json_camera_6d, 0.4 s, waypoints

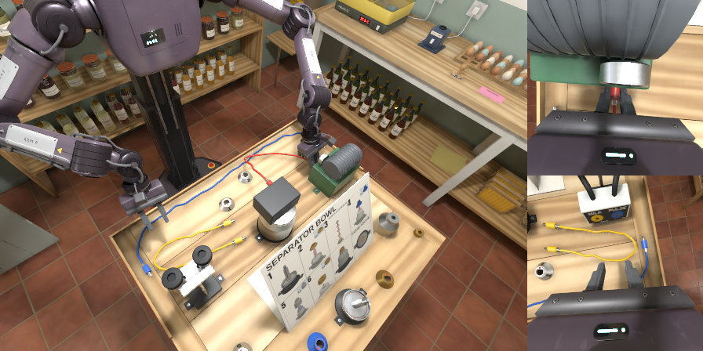R -313 138 768, 17 82 55, -81 44 -40, 36. L 200 -43 1027, 21 72 66, -75 55 -36, 16. Base. Camera 867, 7 -55 -83
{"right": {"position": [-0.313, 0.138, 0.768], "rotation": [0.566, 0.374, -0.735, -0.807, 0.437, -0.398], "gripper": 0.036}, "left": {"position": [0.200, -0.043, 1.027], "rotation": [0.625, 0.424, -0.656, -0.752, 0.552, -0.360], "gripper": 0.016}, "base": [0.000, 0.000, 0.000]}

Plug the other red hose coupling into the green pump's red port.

{"right": {"position": [-0.310, 0.141, 0.768], "rotation": [0.566, 0.377, -0.733, -0.806, 0.436, -0.399], "gripper": 0.036}, "left": {"position": [0.199, -0.043, 1.028], "rotation": [0.629, 0.421, -0.654, -0.752, 0.546, -0.371], "gripper": 0.000}, "base": [0.000, 0.000, -0.001]}
